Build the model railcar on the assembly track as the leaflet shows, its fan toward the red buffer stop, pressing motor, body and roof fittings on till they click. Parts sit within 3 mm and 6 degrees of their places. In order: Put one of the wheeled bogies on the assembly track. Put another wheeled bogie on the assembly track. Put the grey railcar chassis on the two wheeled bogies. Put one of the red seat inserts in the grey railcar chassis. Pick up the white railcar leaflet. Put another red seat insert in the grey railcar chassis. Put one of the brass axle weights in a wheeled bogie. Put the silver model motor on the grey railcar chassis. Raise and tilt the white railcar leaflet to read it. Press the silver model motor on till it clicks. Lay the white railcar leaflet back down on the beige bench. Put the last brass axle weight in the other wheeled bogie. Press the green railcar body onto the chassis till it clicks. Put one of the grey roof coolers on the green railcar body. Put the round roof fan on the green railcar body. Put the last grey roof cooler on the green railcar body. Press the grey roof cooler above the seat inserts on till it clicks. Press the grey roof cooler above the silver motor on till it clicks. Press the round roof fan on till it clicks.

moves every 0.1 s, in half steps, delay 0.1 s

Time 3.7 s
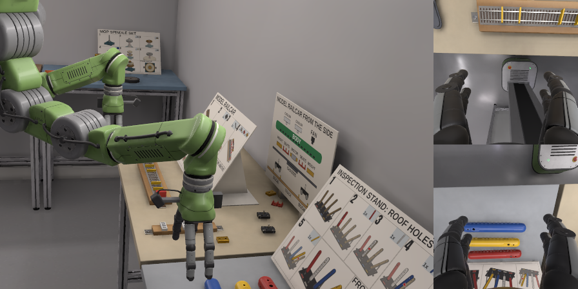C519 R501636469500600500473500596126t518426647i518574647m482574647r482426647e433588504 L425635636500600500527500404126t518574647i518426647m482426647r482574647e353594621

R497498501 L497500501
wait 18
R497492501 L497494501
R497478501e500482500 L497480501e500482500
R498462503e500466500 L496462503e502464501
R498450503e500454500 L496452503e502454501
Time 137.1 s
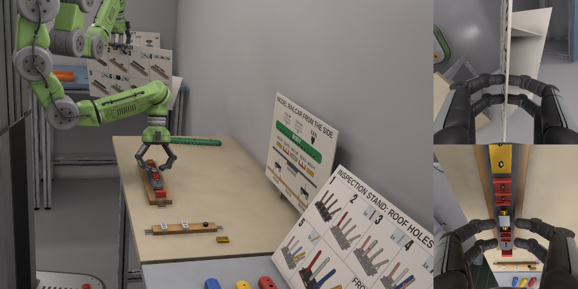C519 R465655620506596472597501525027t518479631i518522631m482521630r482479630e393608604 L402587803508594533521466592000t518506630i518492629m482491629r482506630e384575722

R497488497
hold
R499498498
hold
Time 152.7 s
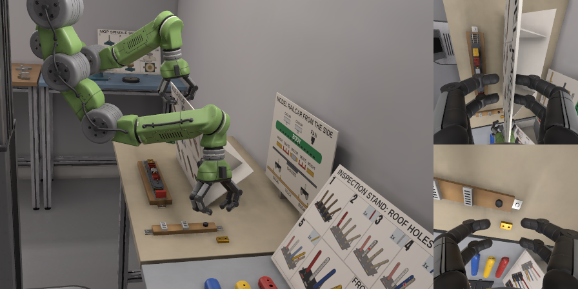C519 R515653550513597478586500551046t518470630i518531631m482530630r482469631e431603573 L480602643520598505594479527020t518518630i518482631m482482631r482518631e403576661

L532492513500500504500e533474498
L546494516499500506500e548474499
L565496520498500508500e568472501
L578502525495500509500e581472501
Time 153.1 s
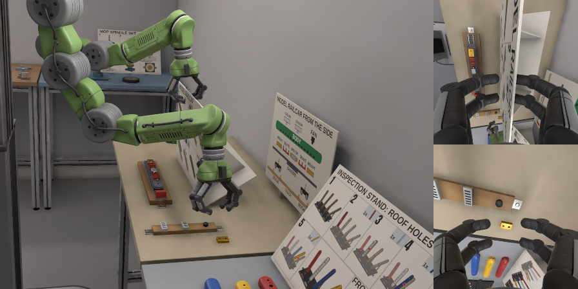C519 R515653550513597478586500551046t518470630i518531631m482530630r482469631e431603573 L490601646515599505595484527020t518518630i518482631m482482631r482518631e412571661

L593508531494500511500e593466506
L601516533496500511500
L595520532497500510500
L581522527496500507500
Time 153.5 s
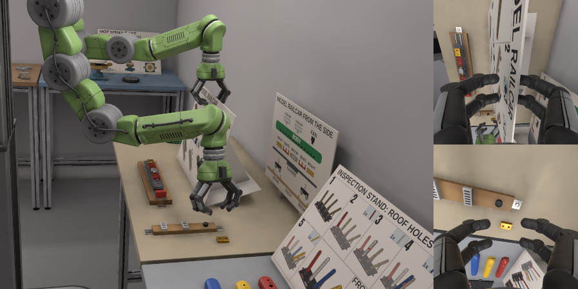C519 R515653550513597478586500551046t518470630i518531631m482530630r482469631e431603573 L510605652504600502596495528020t518518631i518482631m482482631r482518631e433562662

L564522521495500504500
L549520518496500503500
L532516513497500501500
L520510509t500499500
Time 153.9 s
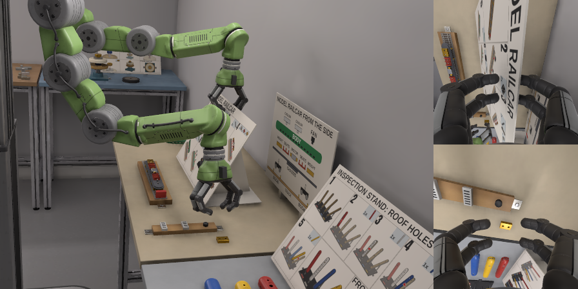C519 R515653550513597478586500551046t518470630i518531631m482530630r482469631e430604573 L521609655499600500596501528020t518518631i518482631m482482631r482518631e445555664

hold
hold
L497498501
L497500501500500500500
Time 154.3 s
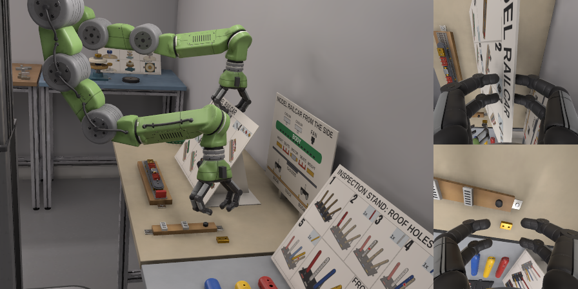C519 R515653550513597478586500551046t518470630i518531631m482530630r482469631e430603573 L523610655500600500596500528019t518517631i518482631m482482631r482518631e446555664

Lt500501500
hold
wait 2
L494496503
L493496505
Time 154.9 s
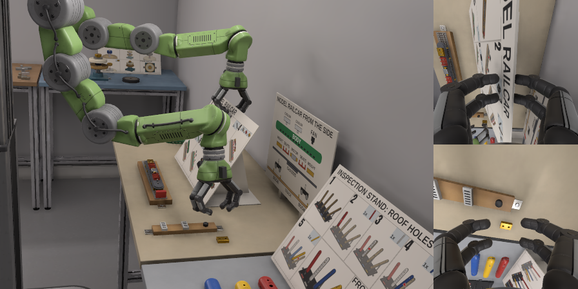C519 R515653550513597478586500551046t518470630i518531631m482530630r482469631e431603573 L523610655500600500596500528020t518518631i518482631m482482631r482518631e446555664

hold
hold
hold
Lt500505500i500495500m500495500r500505500
Lt500511501i500489500m500490500r500511500
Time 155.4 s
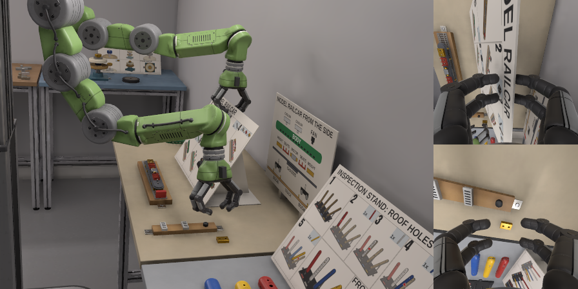C519 R515653550513597478586500551046t518470630i518531631m482530630r482469631e431603573 L523610656500600500596500528021t518519631i518482631m482482631r482518631e446555664

Lt500511500i500488500m500488500r500512500
hold
hold
Lt500501500
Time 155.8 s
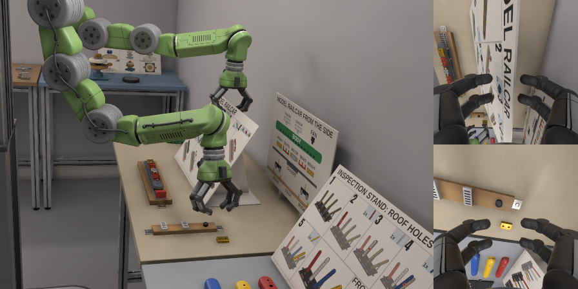C519 R515653550513597478586500551046t518470630i518531631m482530630r482469631e431603573 L523610656500600500596500528044t518530631i518470631m482470631r482530631e446555664

L495496502
L495490502
L496482503
L497470501
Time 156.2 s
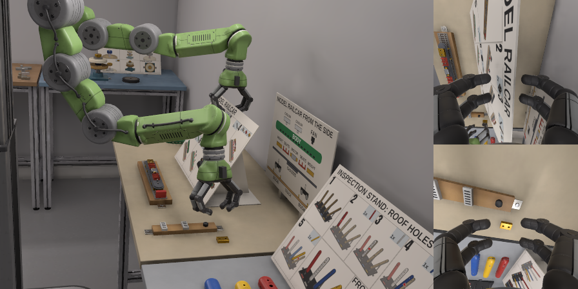C519 R515653550513597478586500551046t518470630i518531631m482530630r482469631e431603573 L523609656500600500596500528046t518531631i518469631m482469631r482531631e446554664

L497460501
L495454502
L495462502
L496476503
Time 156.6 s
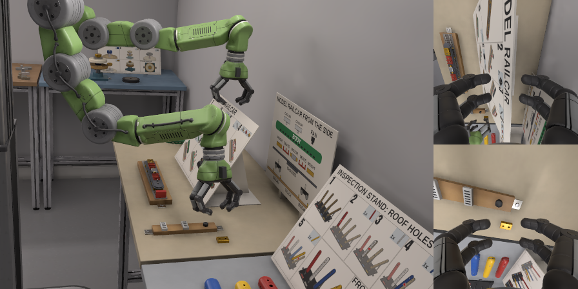C519 R515653550513597478586500551046t518470630i518531631m482530630r482469631e431603573 L523601656500600500596500528046t518531631i518469631m482469631r482531631e446550664

L496492503
hold
hold
hold
L495482502i500499500
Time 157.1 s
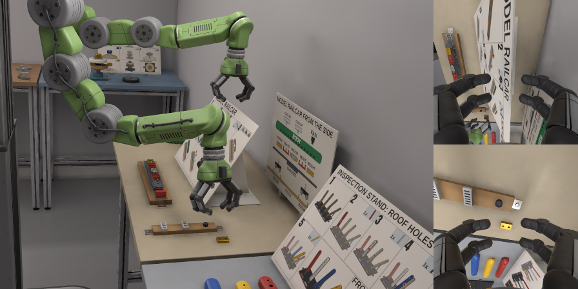C519 R515653550513597478586500551046t518470630i518531631m482530630r482469631e431603573 L523600656500600500596500528046t518531631i518469631m482469631r482531631e446549664

L495466502
L496460500
L495468502
L496478503
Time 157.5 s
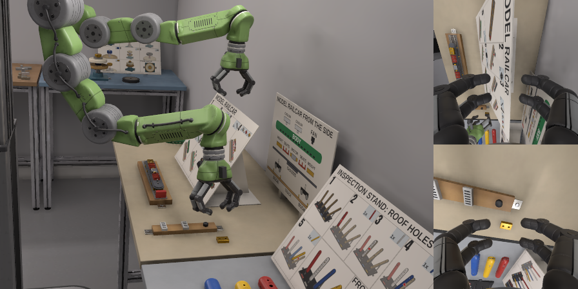C519 R515653550513597478586500551046t518470630i518531631m482530630r482469631e431603573 L522593656500600500596500528047t518531631i518468631m482469631r482531631e446545664

hold
hold
hold
B501499500
